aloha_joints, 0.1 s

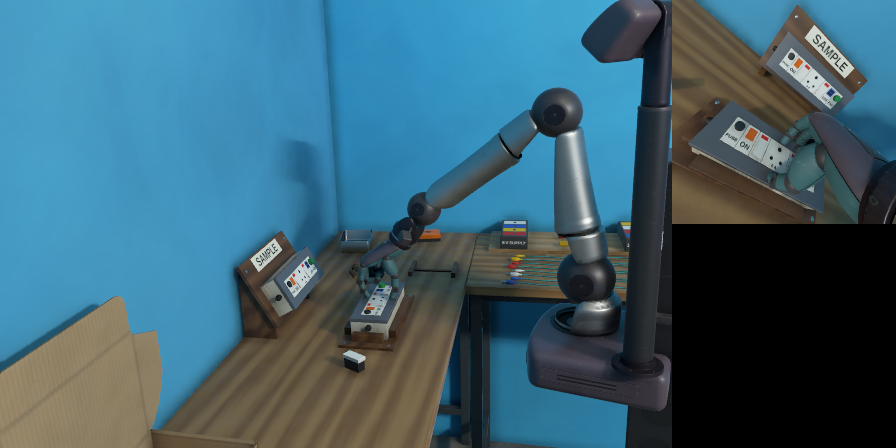R joints 0 11 6 116 13 16 -19, 513 77 870, 0 0 -100, 97 24 0, 32, tips 15 11 124, 16 72 124, 7 44 72, -10 40 64, -21 39 57. Torso joints 529. Base. Camera -152 1365 1465, 49 -83 -28, -87 -49 -7
[-0.004, 0.198, 0.107, 2.022, 0.226, 0.285, -0.336, 0.33, 0.015, 0.011, 0.124, 0.016, 0.072, 0.124, 0.007, 0.044, 0.072, -0.010, 0.040, 0.064, -0.021, 0.039, 0.057, 0.529, 0.000, 0.000, 0.000]

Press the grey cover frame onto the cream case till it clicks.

[0.003, 0.227, 0.117, 2.038, 0.239, 0.245, -0.356, 0.15, 0.015, 0.024, 0.123, 0.016, 0.069, 0.124, 0.007, 0.044, 0.069, -0.010, 0.040, 0.061, -0.020, 0.040, 0.054, 0.528, 0.000, 0.000, 0.000]
